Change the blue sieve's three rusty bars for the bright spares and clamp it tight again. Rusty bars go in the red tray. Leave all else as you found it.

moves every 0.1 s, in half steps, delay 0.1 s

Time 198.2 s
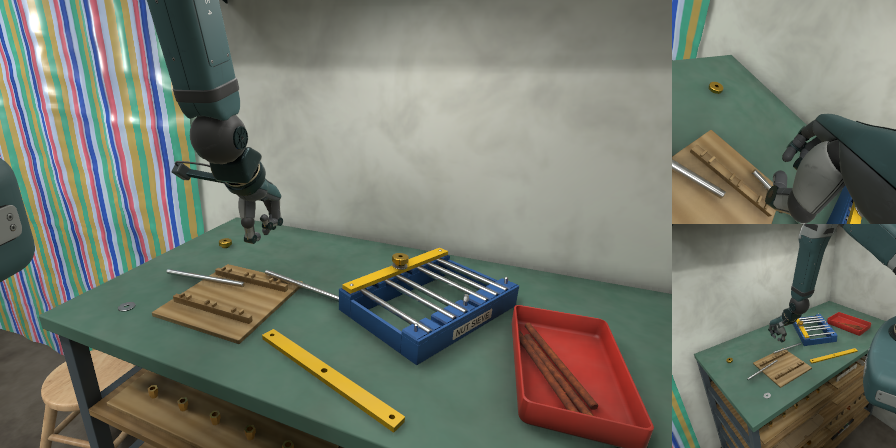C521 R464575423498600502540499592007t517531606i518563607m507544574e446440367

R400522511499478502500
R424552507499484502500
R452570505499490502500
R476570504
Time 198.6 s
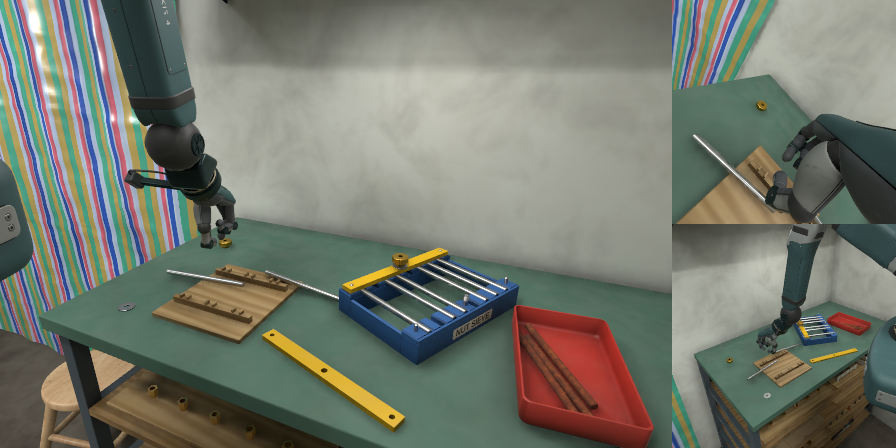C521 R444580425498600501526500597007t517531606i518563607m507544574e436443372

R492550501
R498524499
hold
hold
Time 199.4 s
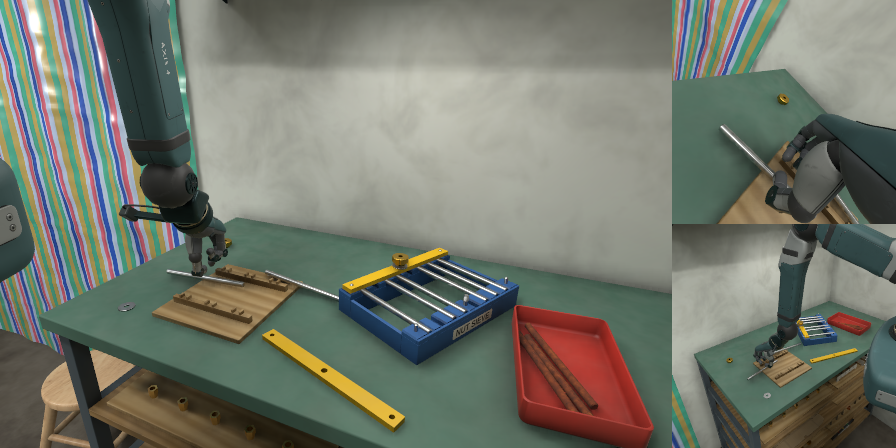C521 R438593426495600501525501597007t517531606i518563607m507544574e435454378

R489524504
R494520501
R500510500
R500504500
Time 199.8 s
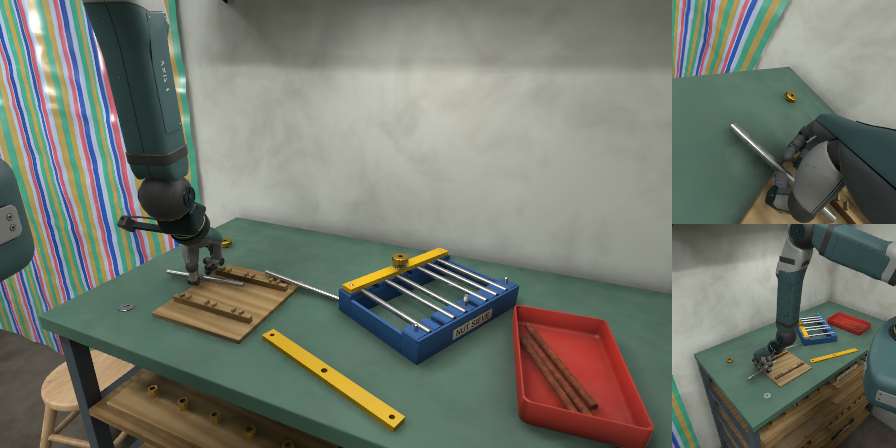C521 R437598427493600501525500597007t517531606i518563607m507544574e434459380

hold
Rt500505500i500495500
hold
hold
Rt501497500i501495500
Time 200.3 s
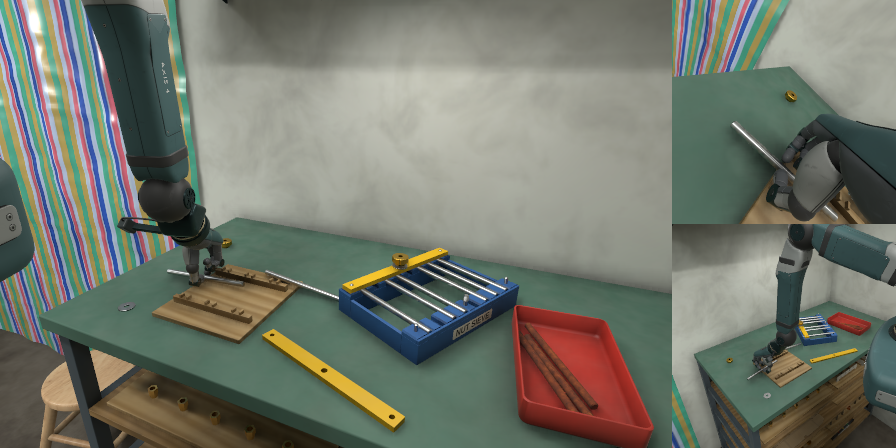C521 R437598427493600502525500597002t517534606i518560608m507544574e434459380

hold
Rt500497500i500499500
Rt500502499i500499499
Rt500506498i500497498m500500497
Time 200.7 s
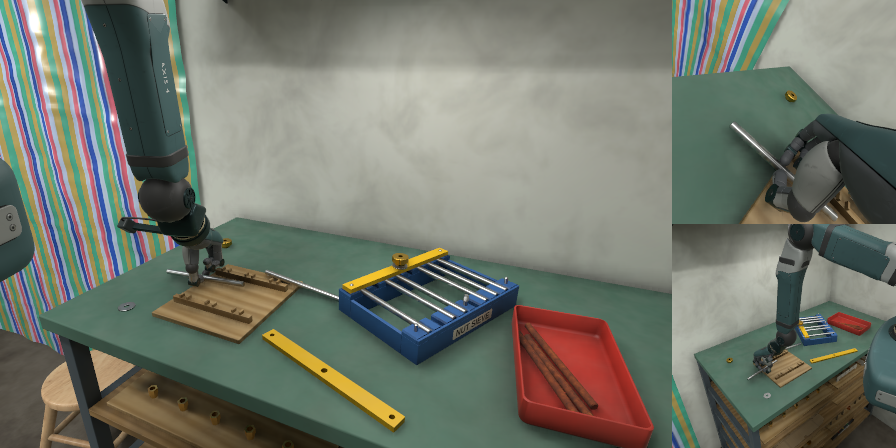C521 R437598427493600502525500597003t518532606i519556608m507544574e434459380

Rt500504500i500496500m500500501
Rt500500501i500500501
Rt500501499i500499499m500500501
Rt501503498i501497498m500500497
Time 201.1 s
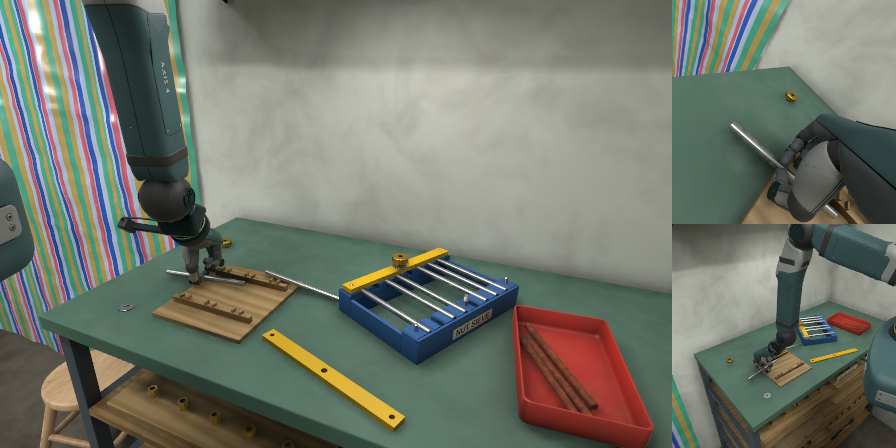C521 R437598427493600502525500597000t518535606i519555608m507543574e434459380

hold
R500494500t501504499i501496499m500500497
R500488500t500504499i500496498m500500497
R500486500m500500497
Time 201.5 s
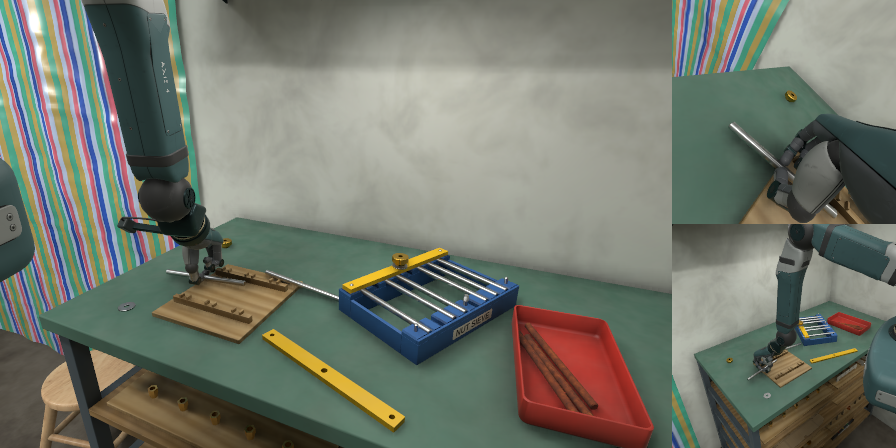C521 R437598427493600502525500597000t518535606i519555608m507544571e434459380

R500484500t500505498m500500497
R500482500i501496498m500500497
R500480500
R501480498m500500497
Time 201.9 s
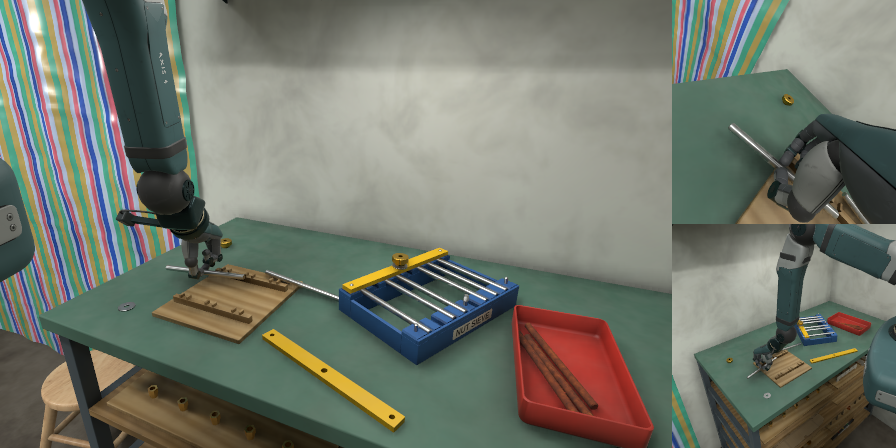C521 R437595427493600502525500597000t518535606i519555608m507544567e433456379

R500478500
R500484500
Ri501495497m500501498
hold
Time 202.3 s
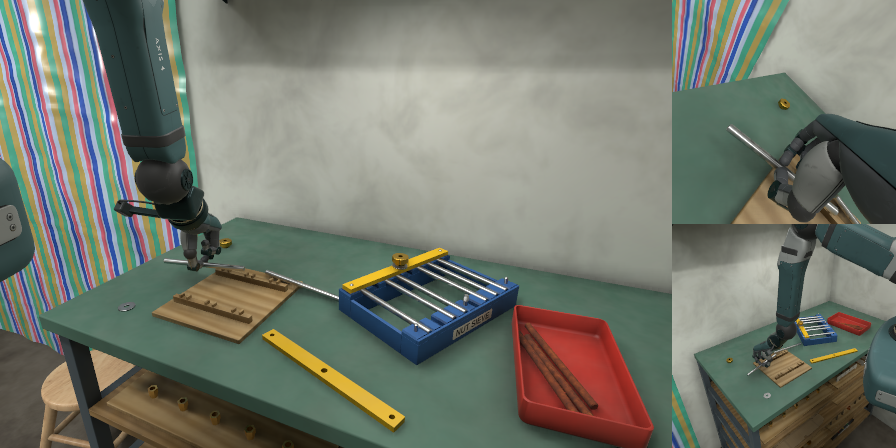C521 R437591427493600502525500597000t518535606i519555608m507544564e433453378

hold
R500470500t501507497i501493496
R503440500t501510495i502489493m500500501
R518422494500504500500
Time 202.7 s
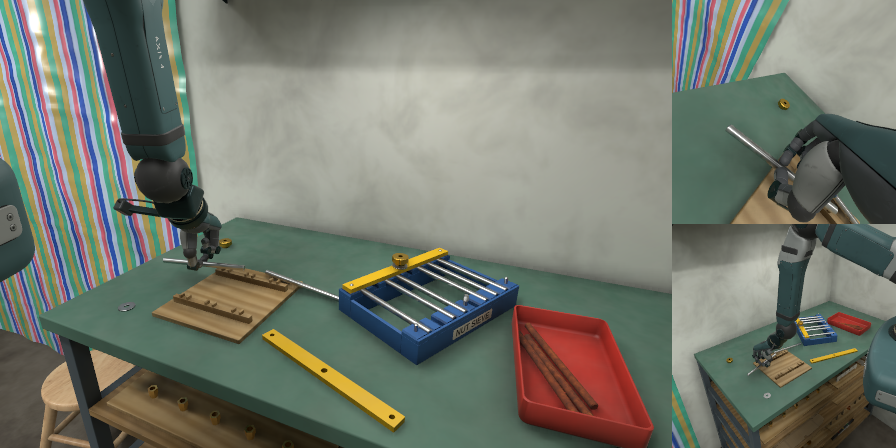C521 R437589427493600502525500597000t518535606i519555608m507545563e433451377

R539428488500508500500t501511494m499500500
R567450482500512497500
R590476476500516497500
R607494471500520497500
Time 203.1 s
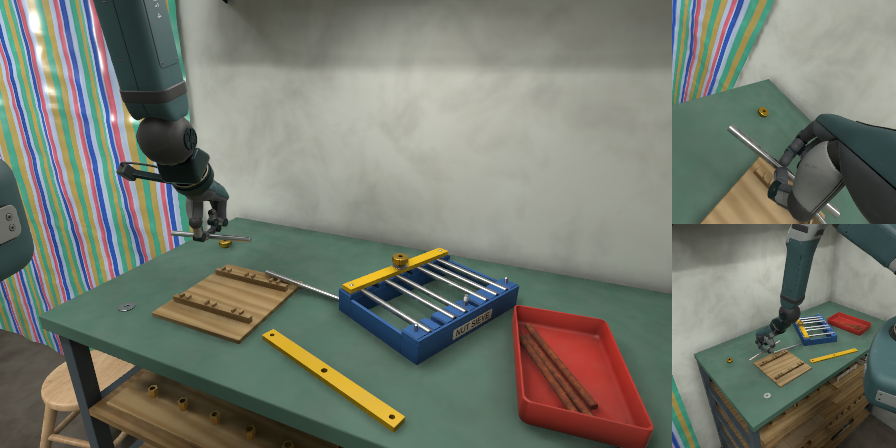C521 R446575424495600502532500595000t518535606i519555608m506545563e438438368

R612498471501520496500
R615500468499520494500
R615500468499520494500
R618500467499520494500
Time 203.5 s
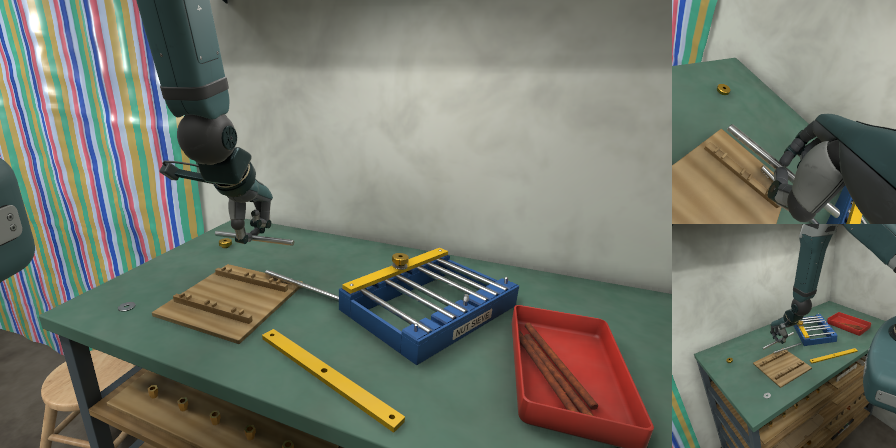C521 R466574419497600503543499590000t518535606i519555608m506545563e447438365

R618500468499520494500
R616500466498520496500
R616500466498518496500
R615498468499518494500
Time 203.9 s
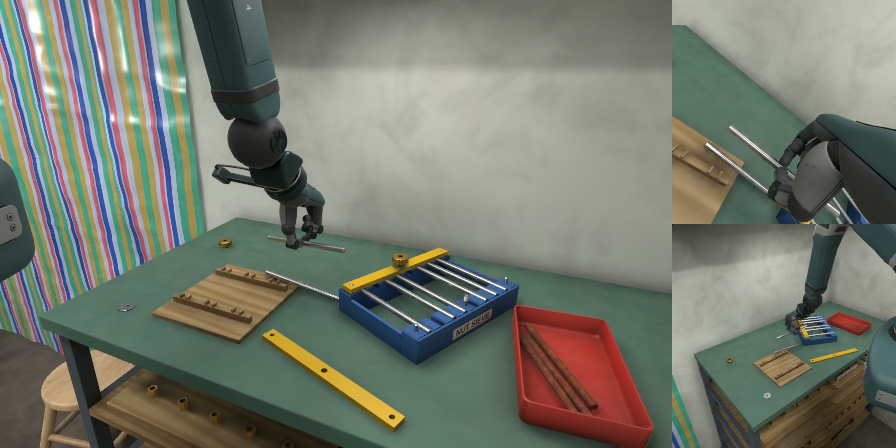C521 R489574413501600502556498583000t518535606i519555608m506545563e459440360

R615498468499516494500
R616498466498516496500
R615500465498516496500
R613500466498514496500
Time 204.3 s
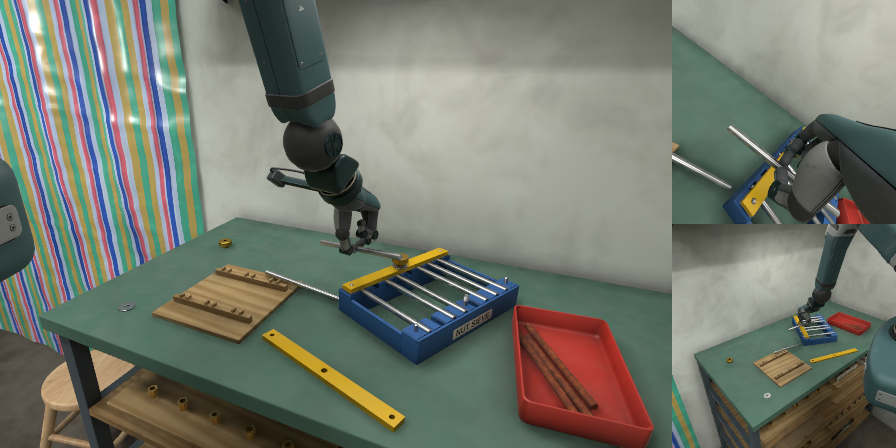C521 R512574407504600501565497576000t518535606i519555608m506545563e469443354

R615500468498514496500
R613502466498512496500
R606508469499512494500
R573530477
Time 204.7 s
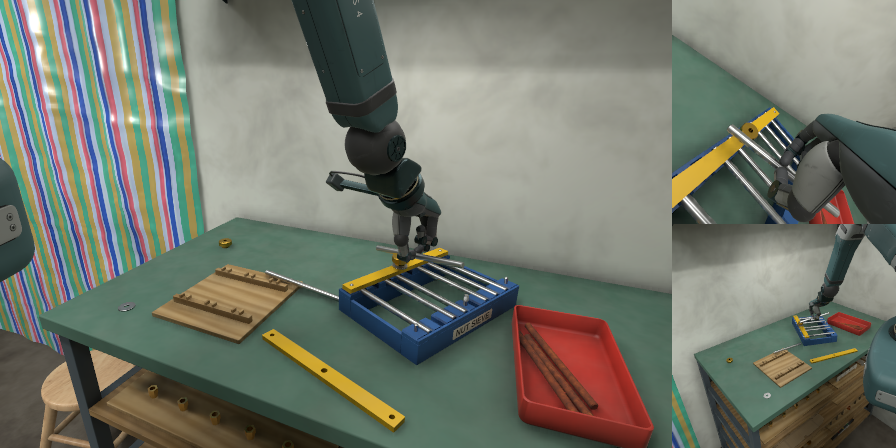C521 R535575400506600499573496568000t518535606i519555608m506545563e478448349

R536548488500504497500
R511538496
R503514497
R500500497
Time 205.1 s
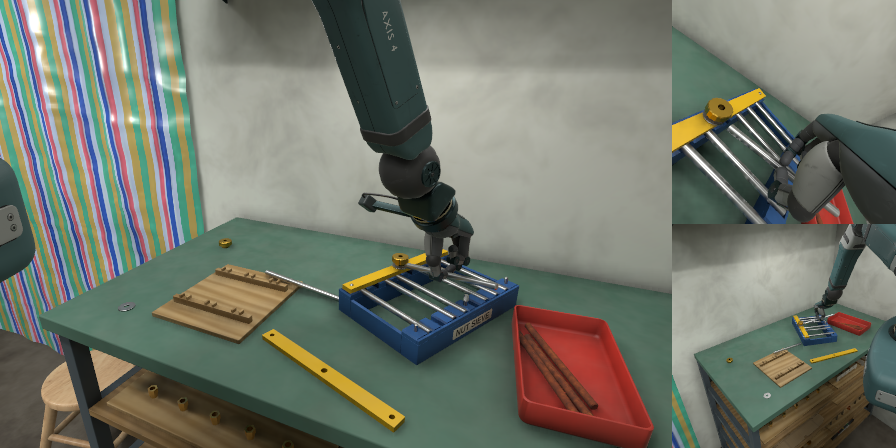C521 R545582397508600498575495566000t518535606i519555608m506545563e484456348

hold
R502502501
R505510509502502501500
R512516517505506504500
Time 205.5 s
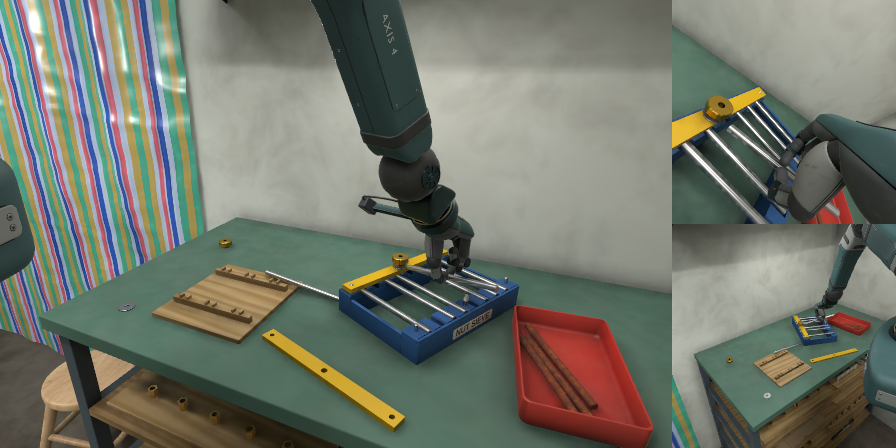C521 R546582397508600499575495566000t518535606i519555608m506545563e484457348

R511518522506508505500
R505516519505506504500
R497510516503502503500
R493506512
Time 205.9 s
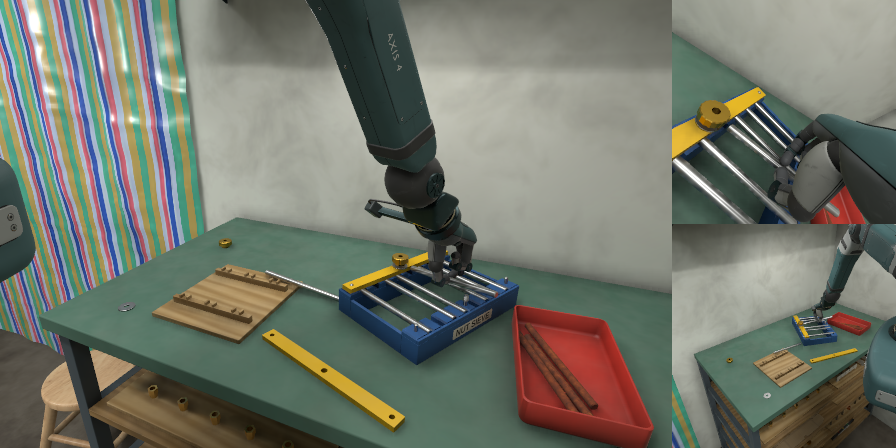C521 R547586401505600501578495562000t518535606i519555608m506545563e485461350

R495506509502500501500
R496510505
R496516502
R496516502
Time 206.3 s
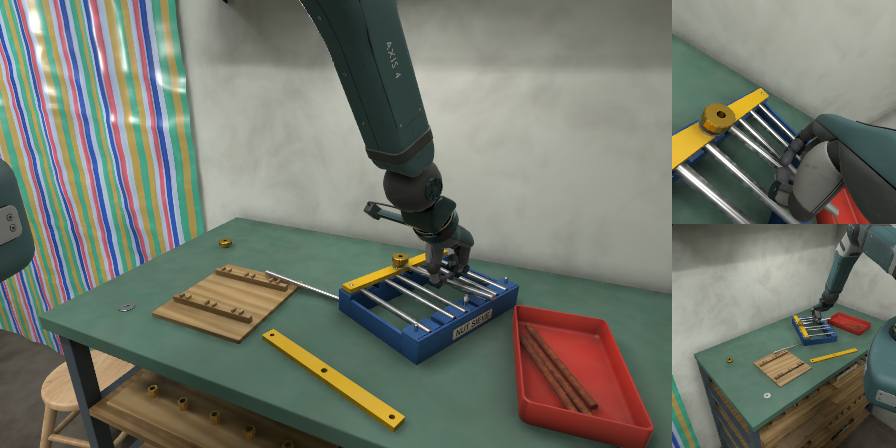C521 R547588403504600502579495562000t517536606i519555608m506545563e485463351

hold
R497502503
hold
hold
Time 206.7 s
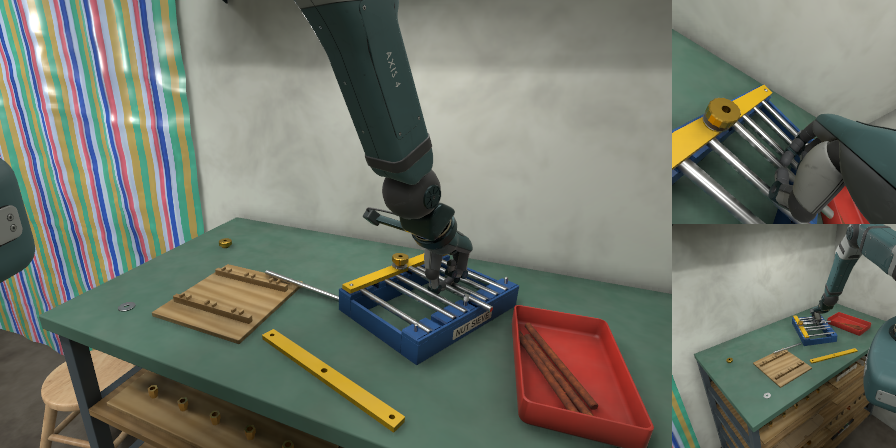C521 R546590403504600502579495562000t517536606i519555608m506545563e485465351

R501500496
R505498494498500499500
R508494491
R509488489498500499500t503510496
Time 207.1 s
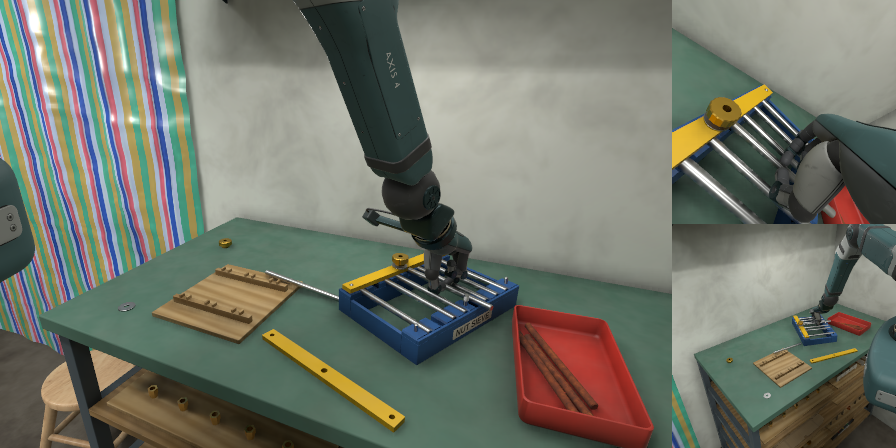C521 R546590403504600502578495562000t517536606i519555608m506545563e485465351

R506482489
R504478493
R499480492498500499500
R495482491
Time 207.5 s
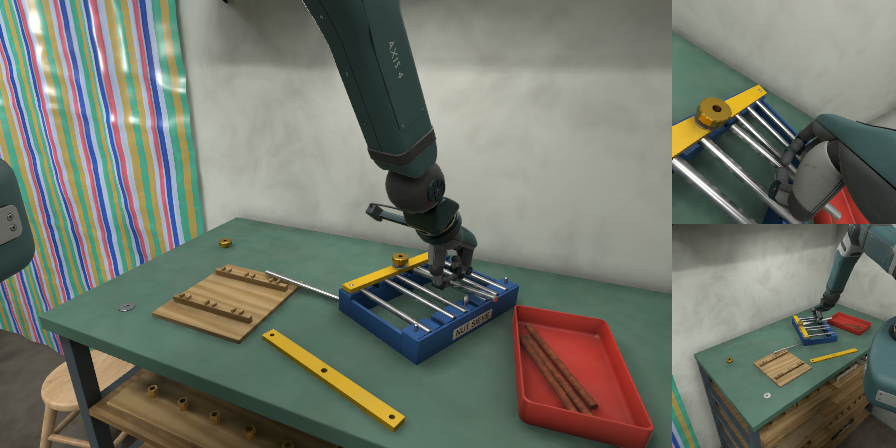C521 R548587401505600501578495562000t518536606i519555608m506545563e485462350

R487488484
R484492482
R489496488
R497498495
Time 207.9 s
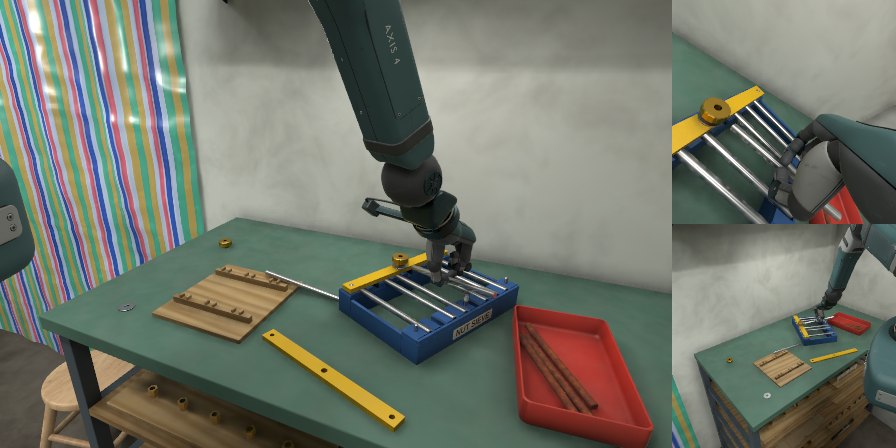C521 R546584398506600501578495562000t518536606i519555608m506545563e485458349

hold
hold
R505502512498496499500
R512504523497494497500
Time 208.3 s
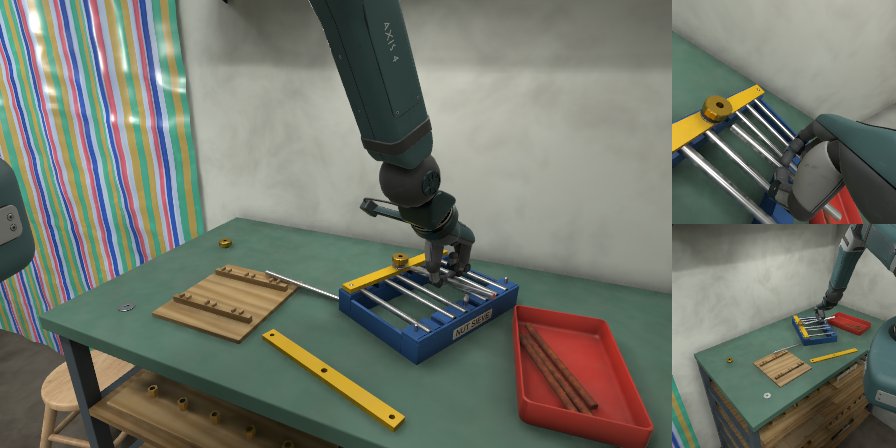C521 R545584397506600501578495562000t518536606i519555608m506545563e485458348

R510506526497494497500
R503506521498496499500
R496504517
R493504512502498501500
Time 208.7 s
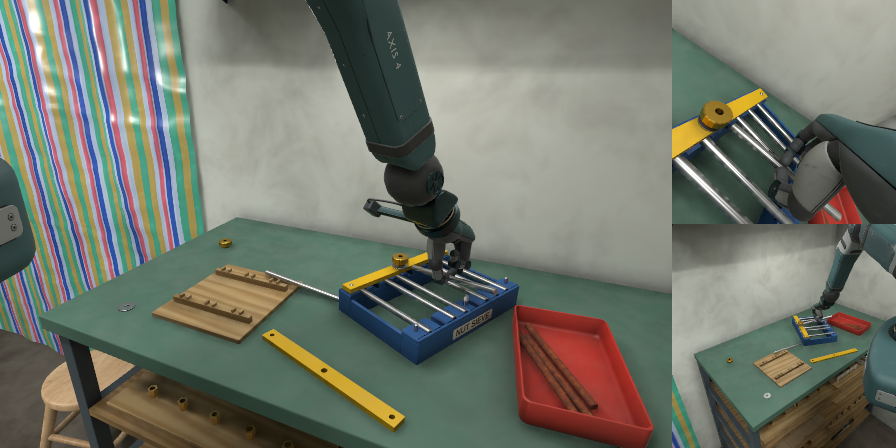C521 R547585402507600500576495565000t518536606i519555608m506545563e485461350

R494508508
R496514505
R496520502500500500500
R496518502
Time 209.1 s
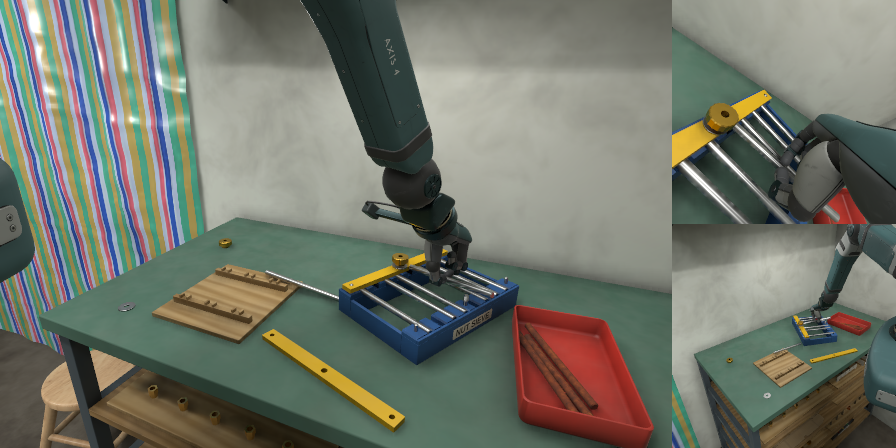C521 R547587403506600500576495565000t517536606i519555608m506545563e485463351

R496512502
hold
R497500503
hold
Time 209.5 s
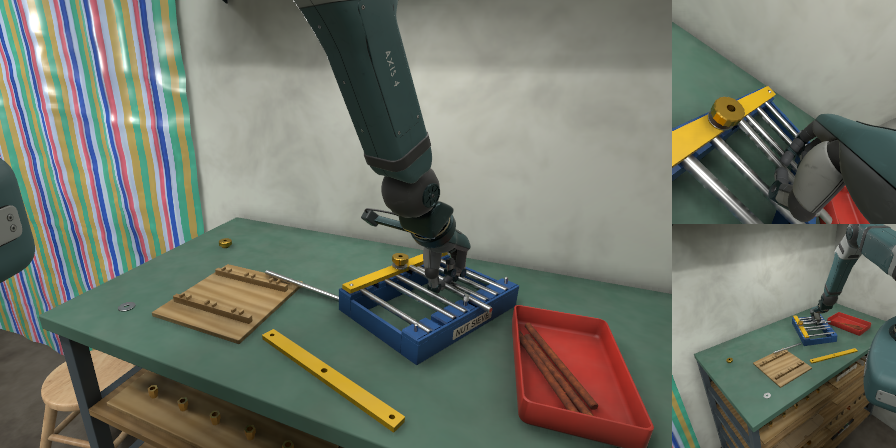C521 R546590403506600500576495565000t517536607i519555608m506545563e485465351

R499500502
R501500496
R506500489498500499500
R509496489
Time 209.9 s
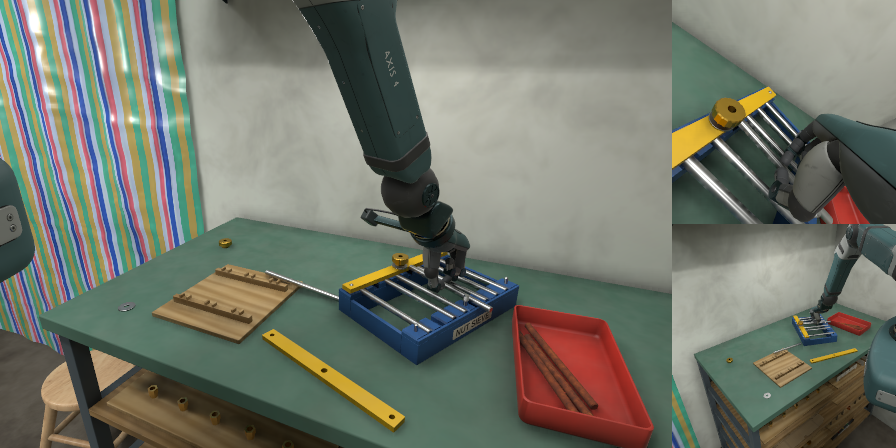C521 R546590403506600500576495565000t517536607i519555608m506545563e485465352

R509490489498500499500
R506482492
R504478493498500499500
R500478490
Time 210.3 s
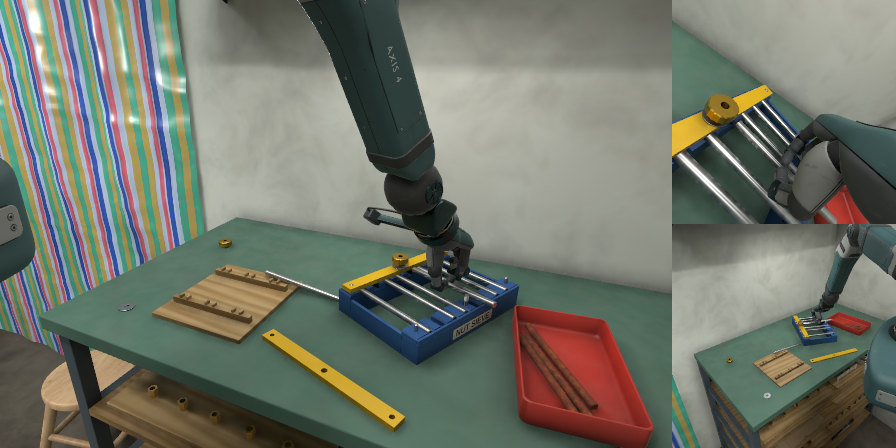C521 R547588402507600499576495565000t518536607i519555608m506545563e485463351

R496480489
R489484485
R483490483498500499500
R487496487
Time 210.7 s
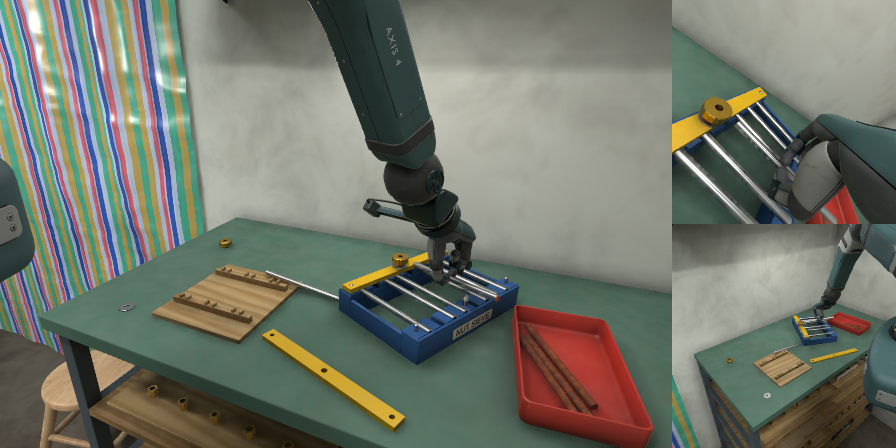C521 R547584399507600499576495565000t518536607i519555608m506545563e485459349

hold
hold
R500498500500500500500
R502498501
R507500511498496499500
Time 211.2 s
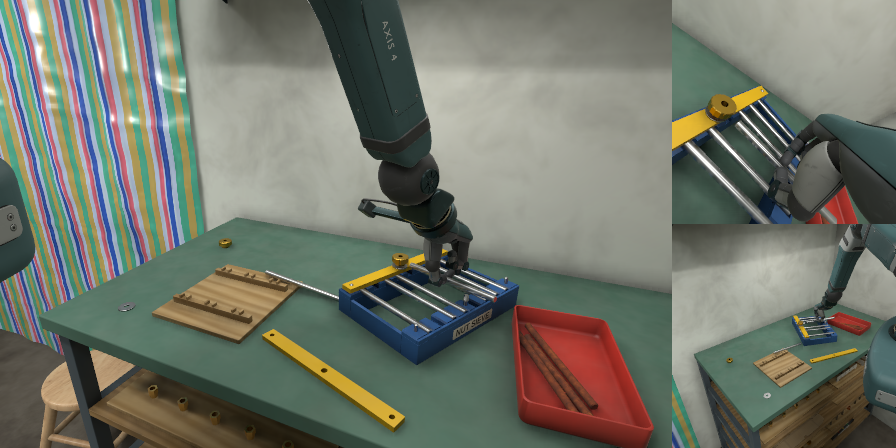C521 R545584398508600499576495565000t518536607i519555608m506545563e484458349

R511504522497494497500
R508506525497494497500
R502506523498496499500
R498502519
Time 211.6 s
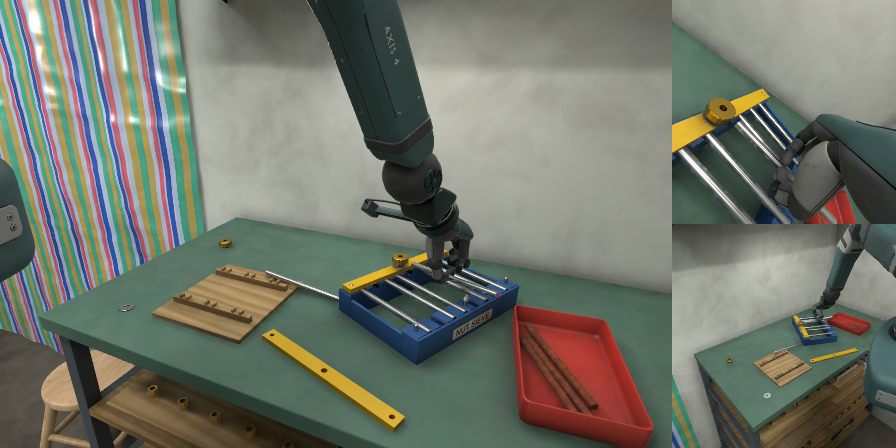C521 R547584401509600498573495568000t518536607i519555608m506545563e484460350

R493502512502498501500
R495506506
R497512503
R500514500
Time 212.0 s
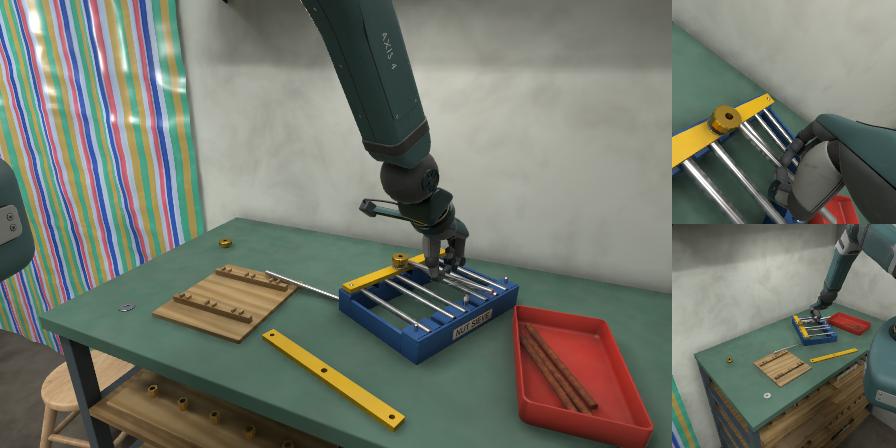C521 R546585404509600498572495569000t518536607i519555608m506545563e484461351

R498514499
R498514499
R498514499
R501510498500500500500
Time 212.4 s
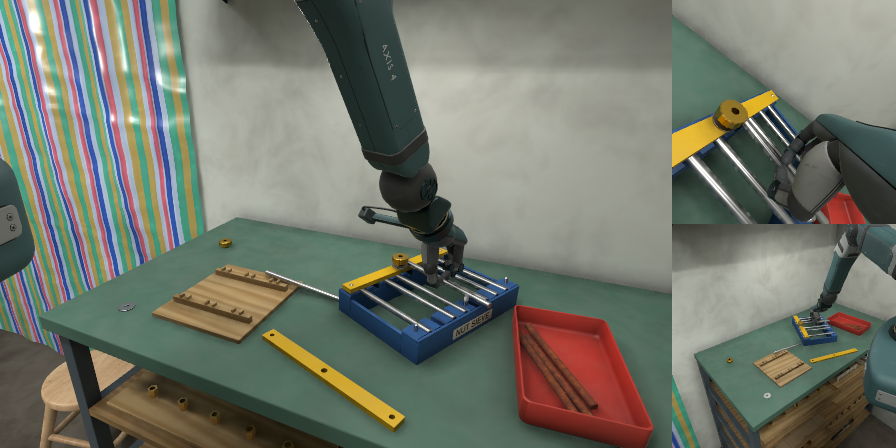C521 R546588404509600498572495569000t518536607i519555608m506545563e484464352

hold
hold
R502506494
R506504489498500499500
R509500486
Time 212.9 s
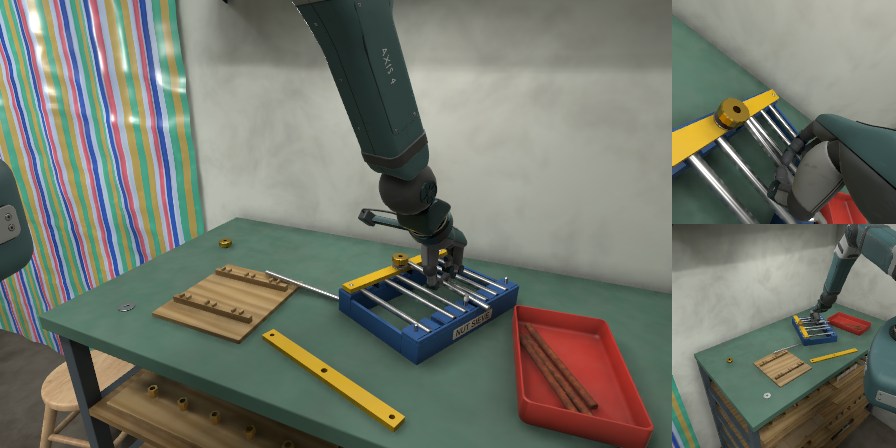C521 R546589404509600498572495569000t518536606i519554608m506545563e485464352

R507494488
R506484492498500499500
R504478493
R499478492
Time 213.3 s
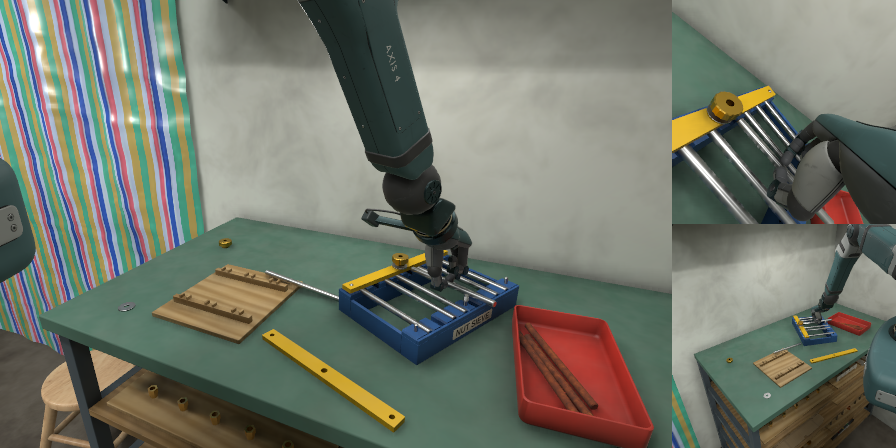C521 R547588402510599497572495569000t519536607i519554608m506545563e485463351

R496480489
R489486485
R486490483
R487496487
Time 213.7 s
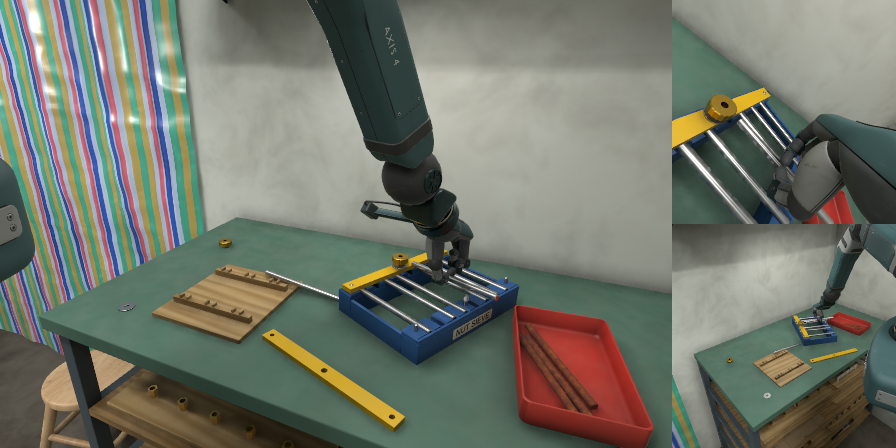C521 R546584399510599497572495569000t519536607i519554608m506545563e484459349

hold
hold
hold
R508508509500498500500
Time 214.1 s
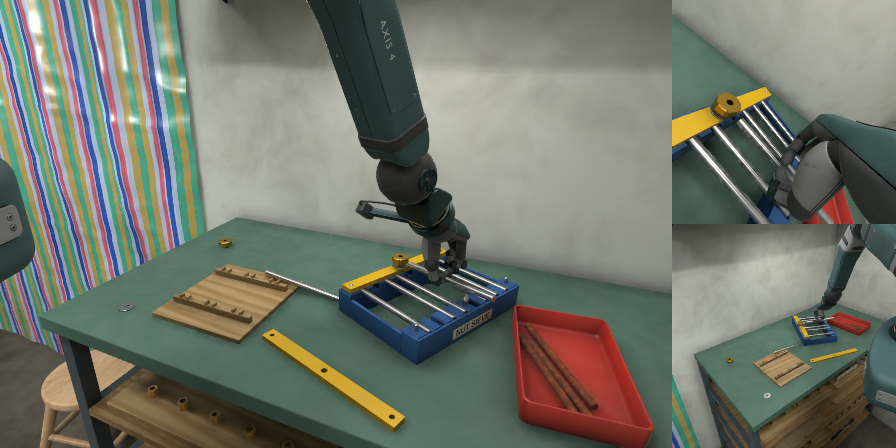C521 R545584398510599497573495569000t519536607i519554608m506545563e484458349

R514516517
R513522521
R508518522500498500500i502489492
R499512517
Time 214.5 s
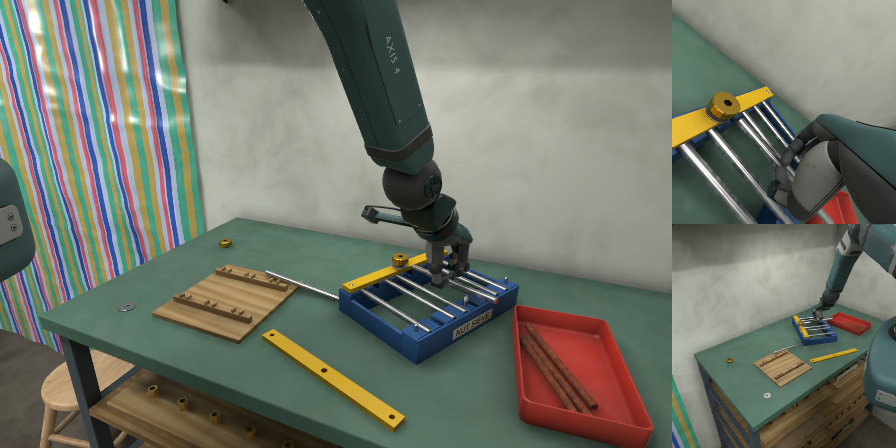C521 R547587402510599497572495570000t519536607i519554608m506545563e485463351

R494506513502500501500
R492508506
R493510505
R495508503
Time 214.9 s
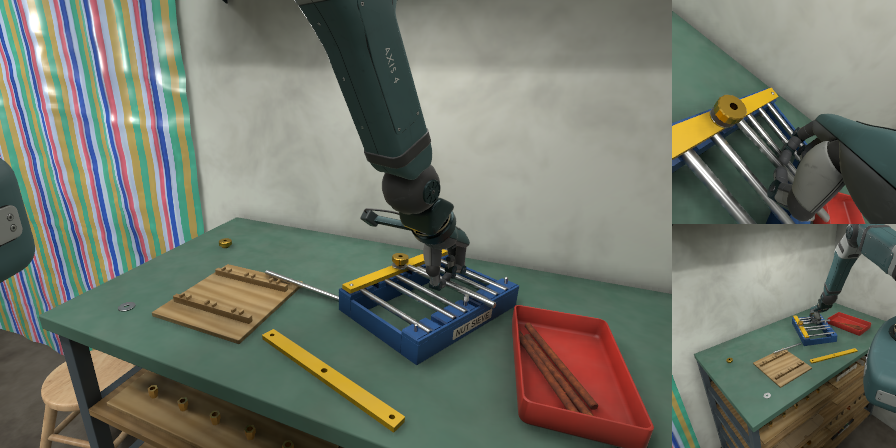C521 R547589403509600497572495569000t518536607i521554608m506545563e485464352

hold
R496504502
R496504502498498499500
hold
R496504502
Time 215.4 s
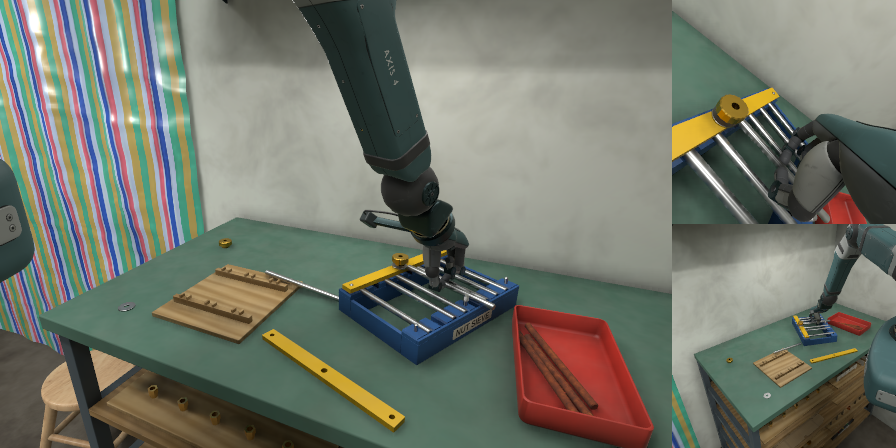C521 R546589403509600498572495569000t517536607i521554607m506545563e485465352

Rt502508496i500491494
Rt501503499i500497498
Rt500499500i500501500
Rt501497500i500503500
R503502497t501495500i500505500
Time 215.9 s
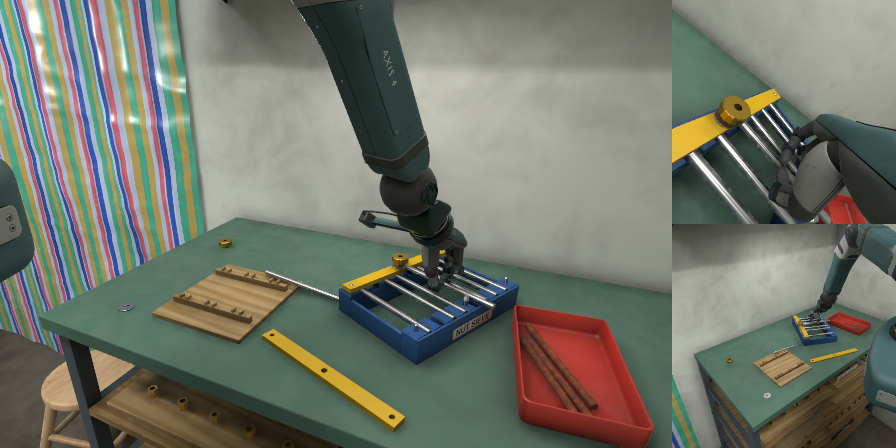C521 R546590404509600497571495570000t517535607i521555608m506545563e485465352

R509502489500502500500
R514500480500504500500t500499500i499504500m500500502
R514502480500504500500t500502500i498502500m500499506
R509506486m500500506
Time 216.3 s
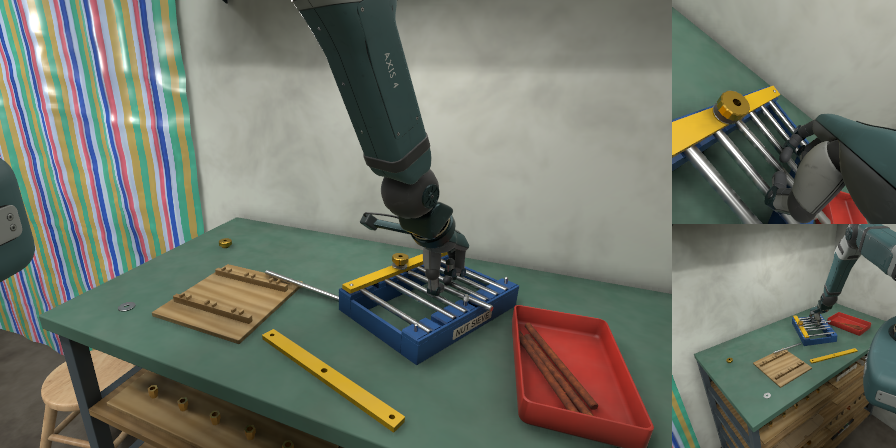C521 R547590402509600497572495569007t517530607i521560607m506545563e485465351

Rm500500506
Rm500500504
R500504500t500504500i499496500m500499505
Rt500504500
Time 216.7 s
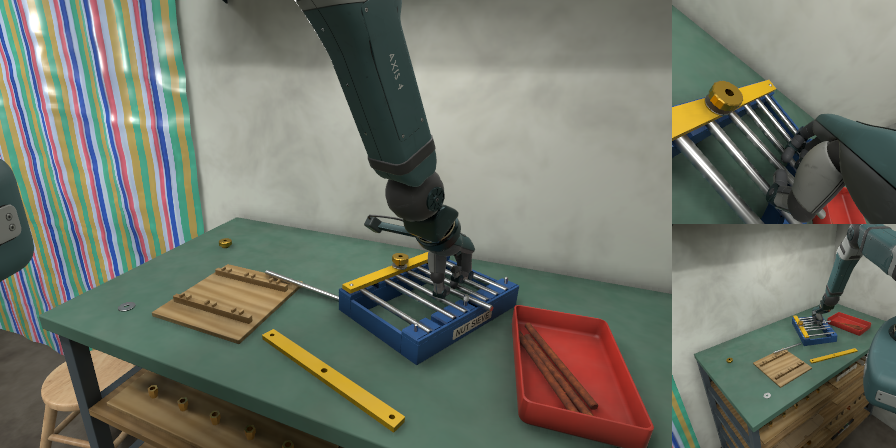C521 R548590400510599497573495568004t518533606i519561607m506544571e486466350

Rt500504500i500496500
Rt500498500i500496500
Ri500495500
hold
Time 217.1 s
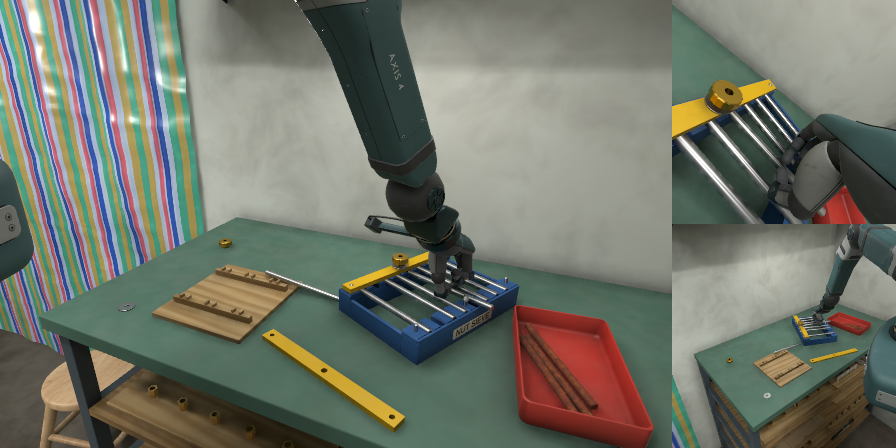C521 R548590400510599497573495568000t517535607i519557608m506543574e486466350

Rt500502499i500499499
Rt501507497i501496497m500501498
Rt501511495i501493495m500500497
Ri502491495m500500497
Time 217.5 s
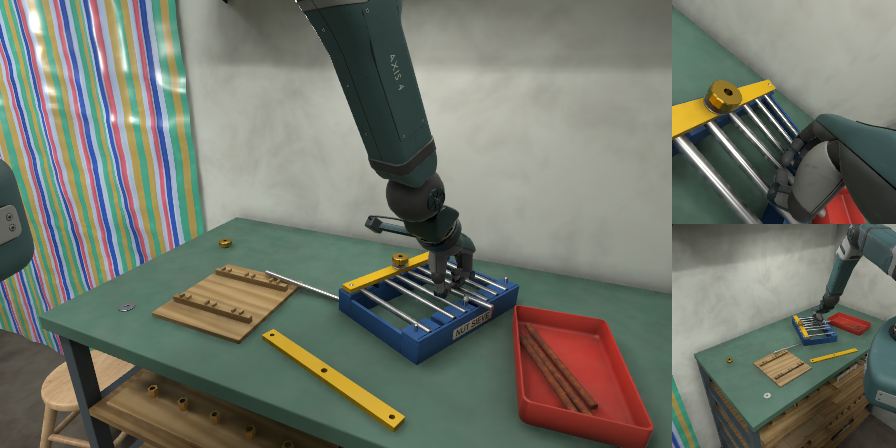C521 R549590401510599497573495568000t518535606i519555607m506544573e486466350

Rt501511495i502490495m500500497
R497502500t501511494m500500497
R495500503m500500497
R491500508500498500500m500500497
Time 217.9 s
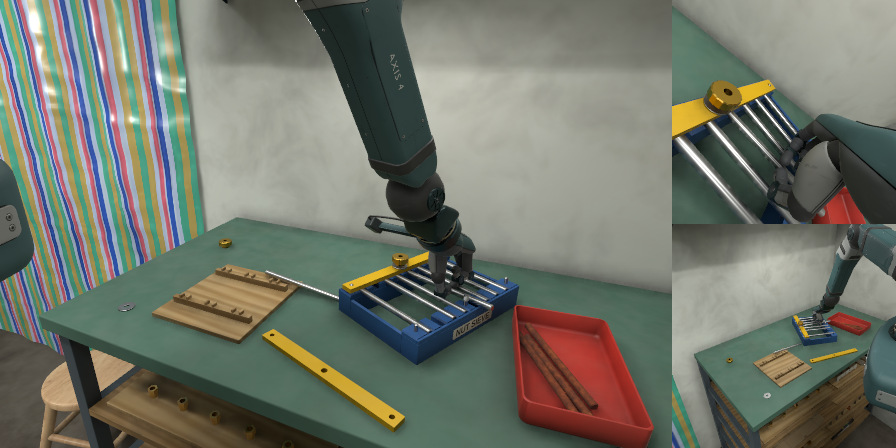C521 R549590400510599497573495568000t518535607i519555608m506544569e486466350

R487498513
R486498517500496500500m500500497
R485498519500496500500
R487500515500496500500m500500497
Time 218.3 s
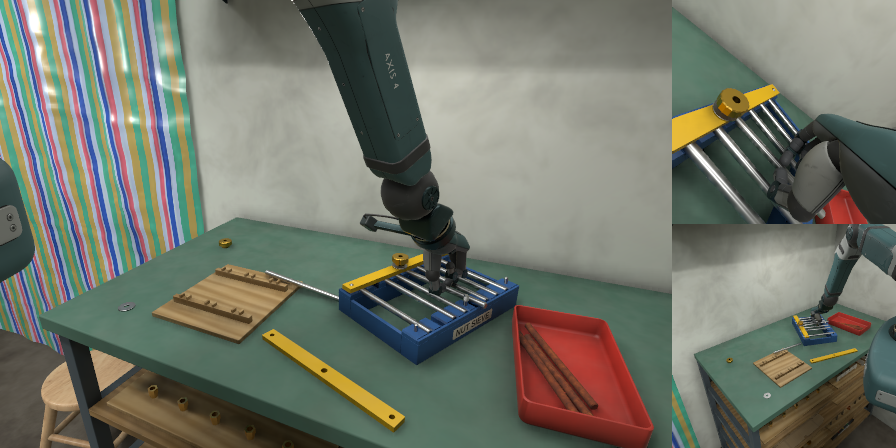C521 R546590403510599498572495569000t518535607i519555608m506544566e485465352

R490500512
R492500509500498500500
Ri502490494m500501499
hold
